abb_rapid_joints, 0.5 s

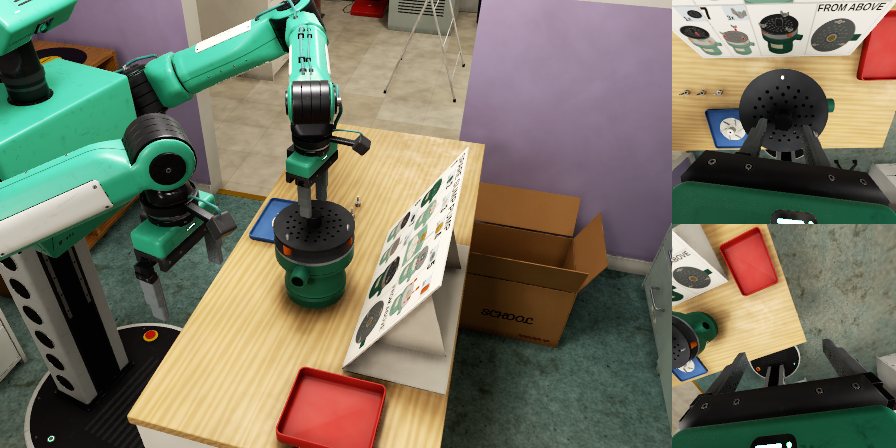R joints 120 40 -96 92 -67 102 -127, 585 -218 319, 1 0 -100, 0 -100 0, 110. L joints 117 30 -104 93 113 -89 59, 594 125 231, 0 1 -100, -2 -100 -1, 50. Torso joints 604. Base. Camera 1014 -631 873, -34 70 -63, 90 45 1
T_ROB_R: MoveAbsJ [119.8,40.3,-95.7,91.6,-67.0,102.4,-127.2], vmax, fine, tool0;
T_ROB_R: g_MoveTo 110.0;
T_ROB_L: MoveAbsJ [116.7,30.4,-103.7,93.5,112.6,-89.4,59.2], vmax, fine, tool0;
T_ROB_L: g_MoveTo 49.7;
Set_torso [603.9];
Set_base [0.0,0.0,0.0];

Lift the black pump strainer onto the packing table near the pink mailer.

T_ROB_R: MoveAbsJ [119.9,40.2,-95.7,91.5,-67.0,102.5,-127.2], vmax, fine, tool0;
T_ROB_L: MoveAbsJ [114.4,30.9,-105.9,95.9,110.0,-85.3,60.4], vmax, fine, tool0;
Set_torso [602.6];
